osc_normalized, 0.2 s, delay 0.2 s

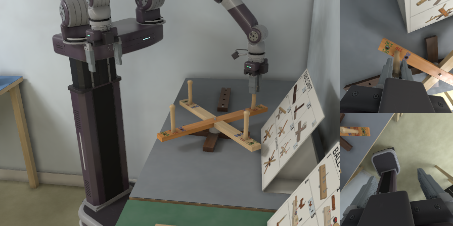R 291 -252 337, 0 0 -100, -10 -99 0, 94. L 563 261 152, 0 0 -100, 0 -100 0, 20. Base. Camera 1361 -1038 739, -64 65 -41, 72 69 -4

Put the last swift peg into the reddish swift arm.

[0.000, 0.000, 0.000, 0.000, 0.000, 0.000, -1.00, 0.000, 0.000, 0.000, 0.000, 0.000, 0.000, 0.06, 0.000, 0.000, 0.000]
